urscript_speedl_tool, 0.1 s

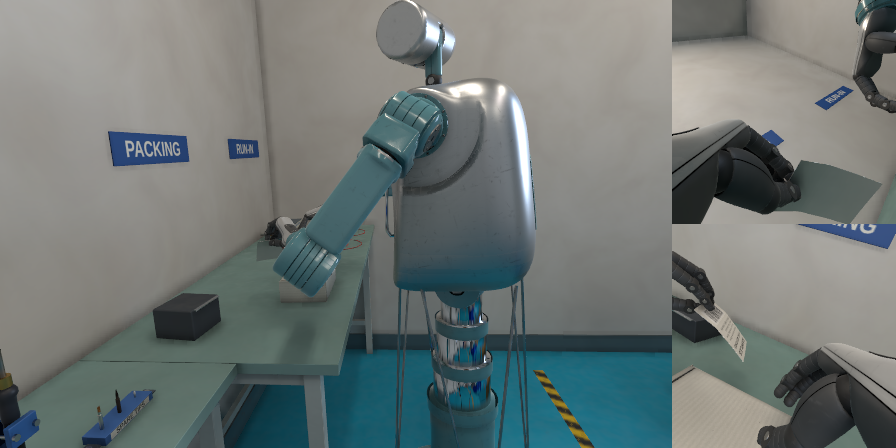R -95 278 1298, -18 90 -41, -98 -14 12, 34, tips 15 22 124, 21 71 125, 4 72 125. L -197 236 1130, -64 46 62, 17 87 -47, 0, tips 15 -42 124, 22 -53 125, 5 -54 125. Base. Camera 421, -1 17 98, 100 6 0

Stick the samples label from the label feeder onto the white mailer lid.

speedl(in_tool([0.000, 0.000, 0.000, 0.00, 0.00, 0.00]), a=5) # right
rq_move(164) # right
set_thumb([0.000, 0.000, 0.000]) # right
set_index([0.000, 0.000, 0.000]) # right
set_middle([0.000, 0.000, 0.000]) # right
speedl(in_tool([0.187, -0.017, 0.004, 0.10, 0.66, 0.31]), a=5) # left
rq_move(255) # left
set_thumb([0.000, 0.000, 0.000]) # left
set_index([0.000, 0.000, 0.000]) # left
set_middle([0.000, 0.000, 0.000]) # left
set_base([0.000, 0.000, 0.00])
